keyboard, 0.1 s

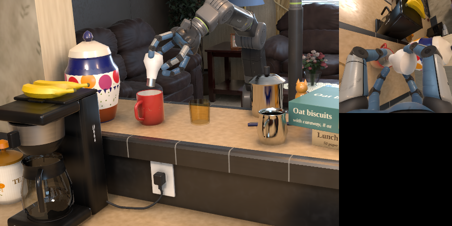R -47 282 1493, -75 58 -33, -43 -4 90, 61, tips 0 -36 144, 40 -6 145, -6 41 145, -32 0 144. Camera 456, -2 28 96, 100 6 0

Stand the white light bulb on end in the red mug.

> x15
